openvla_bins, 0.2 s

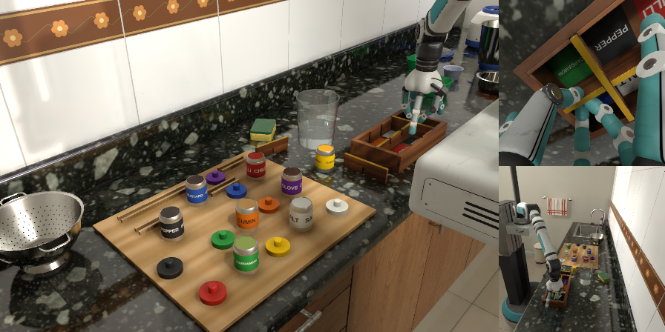R 495 -142 1324, 3 86 50, -72 -33 61, 4, tips 0 -9 146, 96 -31 142, 6 8 146, -6 8 146, -89 -29 145. Base. Camera 1463, -3 -86 -50

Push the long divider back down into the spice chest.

128 129 128 128 128 128 22 128 128 128 128 128 128 129 128 129 128 127 128 128 128 128 128 128 128
